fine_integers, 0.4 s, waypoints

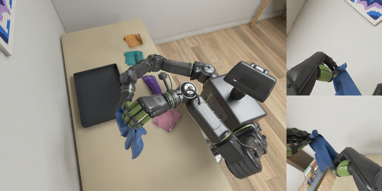R 562 10 1173, -28 94 -17, 96 29 -1, 0, tips 14 38 126, 21 50 125, 4 47 125, -12 47 122, -28 49 109. L 585 36 1302, 84 14 -53, -52 -10 -85, 0, tips 17 -43 123, 22 -58 126, 4 -56 125, -13 -51 122, -28 -53 109. Base. Camera 618 275 1835, -18 -49 -85, -94 33 0
56249,1016,117339,-10958,-14663,-9208,0,1419,3767,12550,2076,4953,12524,444,4652,12503,-1230,4708,12173,-2793,4900,10936,58545,3649,130191,-17217,14443,-8090,0,1691,-4315,12267,2169,-5781,12583,384,-5638,12547,-1253,-5065,12195,-2790,-5260,10873,0,0,0

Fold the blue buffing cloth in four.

55928,515,117401,-11108,-15061,-8933,0,1662,6046,11702,1971,3886,12064,472,4241,12279,-1229,4766,12171,-2750,4955,10938,58272,3795,129660,-17104,14809,-8174,0,1723,-5665,11735,2046,-4523,12108,457,-5130,12322,-1254,-5105,12196,-2785,-5302,10875,10,2,-2
